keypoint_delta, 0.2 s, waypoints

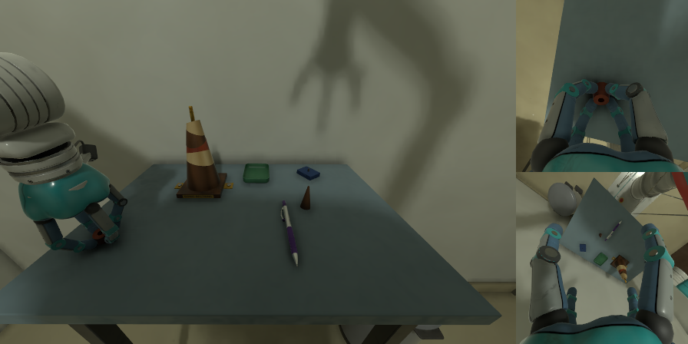R 139 -190 224, 0 100 0, -99 0 13, 126, tips 0 -73 123, 72 0 123, 0 72 123, -72 0 123. L -259 226 203, -4 99 12, 40 -9 91, 20, tips 0 16 123, 17 0 123, 0 -18 123, -16 0 123. Base. Camera 241, 0 48 88, 100 0 0

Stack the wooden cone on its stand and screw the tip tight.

R500500500 L500500500494501486506499514t500494498i491500496m500509496r508500497
